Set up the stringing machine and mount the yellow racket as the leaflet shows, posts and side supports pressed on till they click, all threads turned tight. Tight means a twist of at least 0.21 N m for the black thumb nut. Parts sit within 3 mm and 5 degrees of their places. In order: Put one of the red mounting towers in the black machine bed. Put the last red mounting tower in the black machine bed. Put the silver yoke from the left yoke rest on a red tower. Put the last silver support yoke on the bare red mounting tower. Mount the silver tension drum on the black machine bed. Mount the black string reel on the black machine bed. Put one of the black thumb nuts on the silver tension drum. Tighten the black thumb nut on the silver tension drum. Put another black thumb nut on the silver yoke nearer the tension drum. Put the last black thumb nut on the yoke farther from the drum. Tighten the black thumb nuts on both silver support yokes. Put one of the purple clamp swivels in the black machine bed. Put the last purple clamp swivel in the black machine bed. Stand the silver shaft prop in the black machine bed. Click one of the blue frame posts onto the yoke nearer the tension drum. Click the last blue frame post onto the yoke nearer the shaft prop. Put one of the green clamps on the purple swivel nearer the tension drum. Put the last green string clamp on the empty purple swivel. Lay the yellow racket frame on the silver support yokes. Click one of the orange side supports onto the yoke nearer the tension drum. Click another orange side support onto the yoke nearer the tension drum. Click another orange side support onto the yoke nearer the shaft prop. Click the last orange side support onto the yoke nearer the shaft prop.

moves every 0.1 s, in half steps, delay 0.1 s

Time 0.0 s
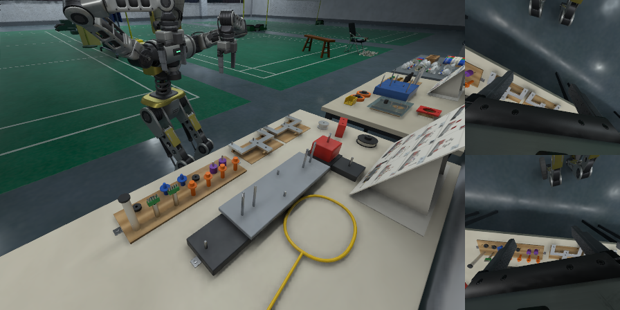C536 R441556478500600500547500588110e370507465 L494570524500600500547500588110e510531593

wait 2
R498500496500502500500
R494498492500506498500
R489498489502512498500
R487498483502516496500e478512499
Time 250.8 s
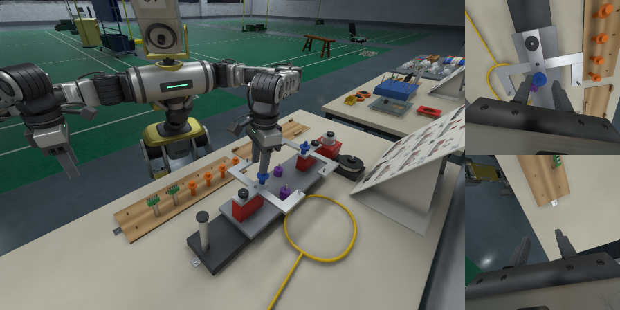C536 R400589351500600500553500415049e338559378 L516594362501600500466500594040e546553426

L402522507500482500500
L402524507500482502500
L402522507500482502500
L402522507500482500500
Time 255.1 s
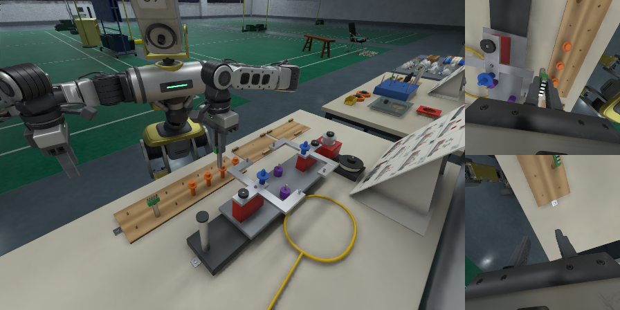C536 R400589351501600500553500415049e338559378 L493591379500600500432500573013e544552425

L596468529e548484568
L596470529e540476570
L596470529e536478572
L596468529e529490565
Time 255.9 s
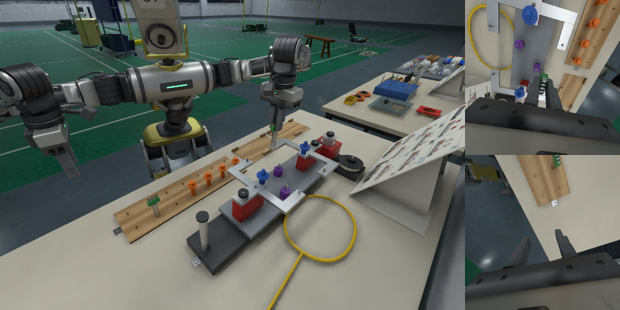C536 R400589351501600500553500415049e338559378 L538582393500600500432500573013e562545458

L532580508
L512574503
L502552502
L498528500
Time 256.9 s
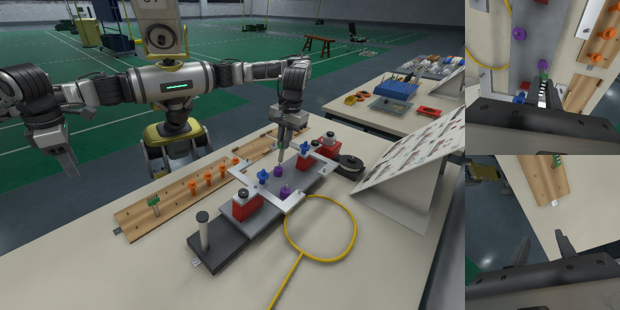C536 R400589351500600500553500415049e338559377 L542598394500600500432500573013e565552462

L498508500
L498508500
L500508500
L500510500
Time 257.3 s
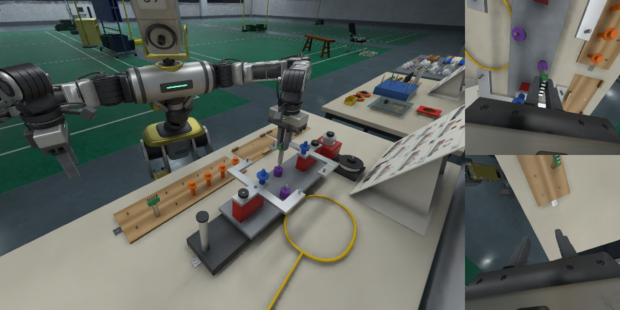C536 R400589351500600500553500415049e338559377 L542600394500600500432500573013e565553462

L500510500
L500508500
L500508500
L500510500
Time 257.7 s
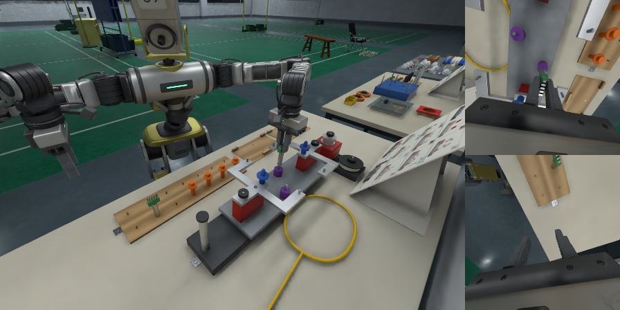C536 R400589351500600500553500415049e338559377 L542602394500600500432500573013e565554462

L500510500
L500510500
L500510500
L500510500
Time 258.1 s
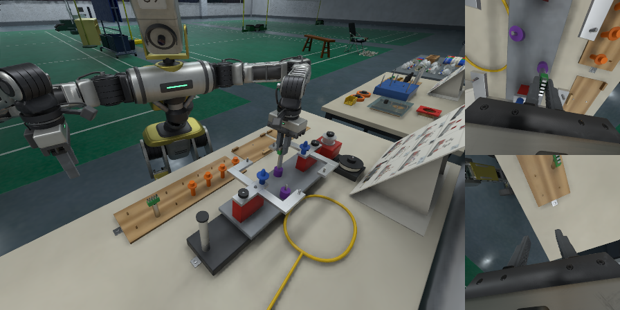C536 R400589351500600500553500415049e338559377 L542605394500600500432500573013e565555462

L500510500
L500508500
L500506500
hold
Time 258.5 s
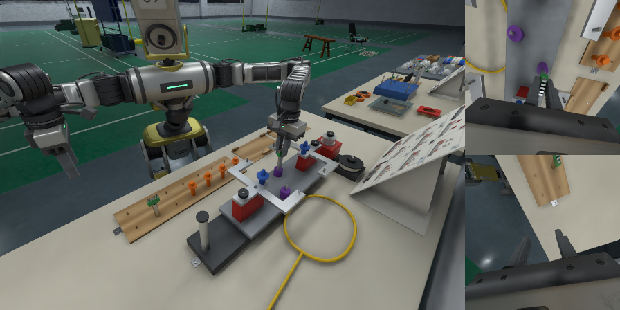C536 R400589351500600500553500415049e338559377 L542607394500600500432500573013e565555462

hold
R526512503500496500490 L500502500502500500527
R556526507500492500500 L500498500
R577538510500490500500 L502478500500500500500
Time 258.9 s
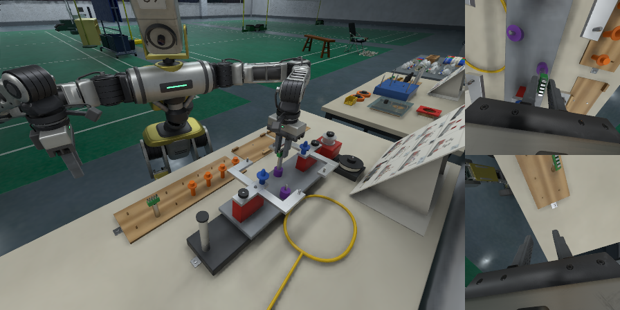C536 R406591351500600500556500417039e341559374 L542607394500600501432500573040e565555462

R589544511500490500500 L500456504
R593546513500490500500 L493446522500510500500
R595546513500488500500 L488446543500520500500
R593546513500488500500e576502456 L485450563500524500500
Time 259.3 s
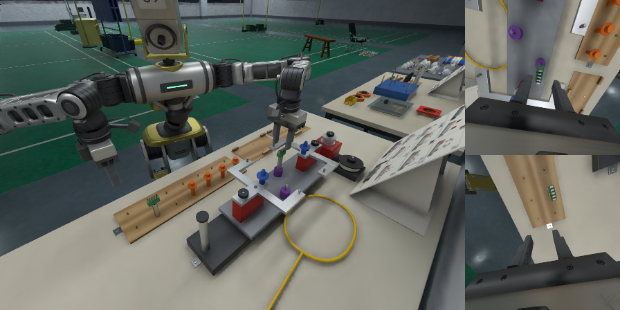C536 R424600354500600501562501421039e352560365 L541597397501600500436500577040e565553463

R587548511500490500500e574506464 L482456573500526500500e505488558
R563546509498492498500 L480460575500528500500e503490560
R536544506498494498500 L482464573500528502500e501498556
R516526501 L483470561502522502500e500502544
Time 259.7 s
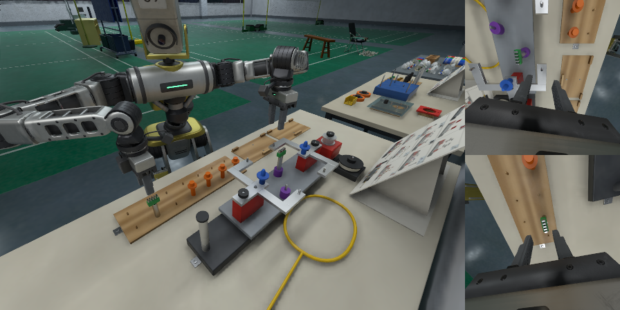C536 R441612356500600500568500426039e369563356 L537587415501600499455501589040e566551479

R504508500 L488478545502516500500e498496530
L493488524e499498516
hold
hold
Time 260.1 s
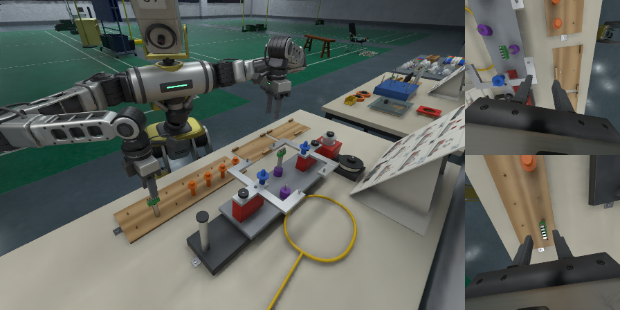C536 R441613356500600500568500427039e369563356 L535583421501600500462501592040e566550483

hold
R500526498
R500552496502502500500
R500554496
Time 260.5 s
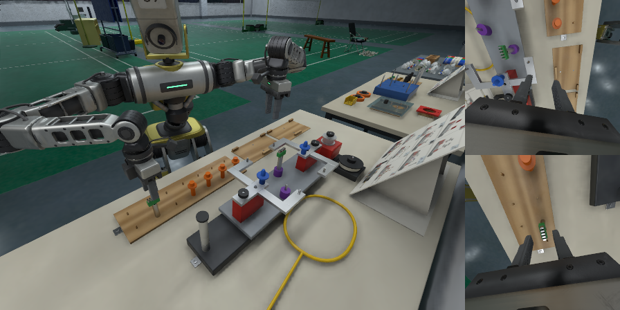C536 R441617356500600500568500426039e369564356 L535583421501600500462500592040e566550483

R500540498
R500520500
R500506500
hold
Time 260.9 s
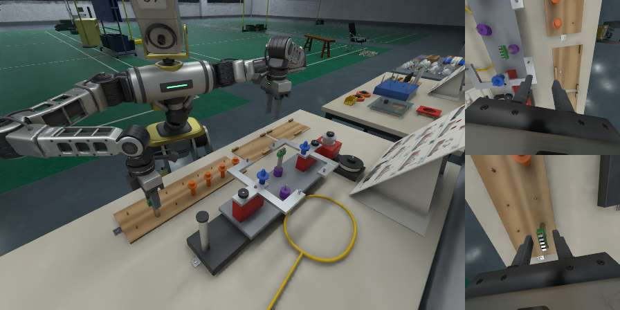C536 R441624355500600501567501426039e369568356 L535583421501600500462500592040e566550483

hold
R500500500500500500460
hold
hold
hold
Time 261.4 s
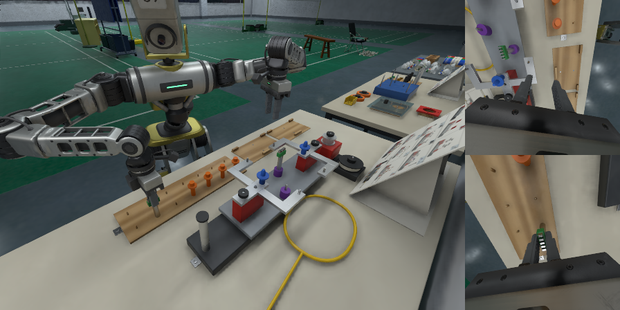C536 R441624355500600501567501426013e369568356 L535583421501600500462500592040e566550483

hold
R500498500
R500494500
R500478500
R498462500
R488450501500498500500
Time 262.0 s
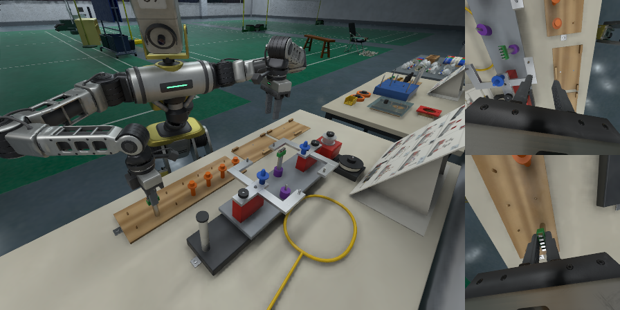C536 R441622355500600501567501426013e369567356 L535584421501600500462500592040e566550483

R478440503
R468428504500496500500
R458420506
R454418506500496500500
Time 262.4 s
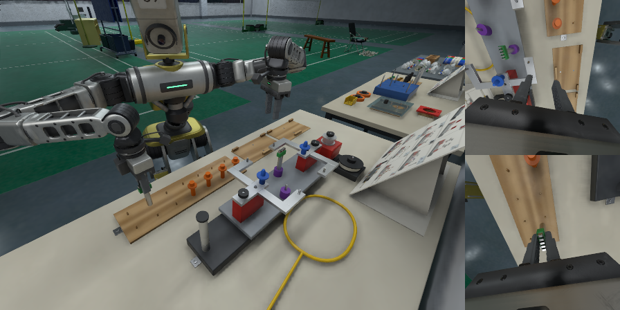C536 R437609356500600500569500427013e365562358 L535584421501600500462500592040e566550483

R454418504500494500500
R454418504502494502500
R454420506502496502500e475472517
R456422506e471464522
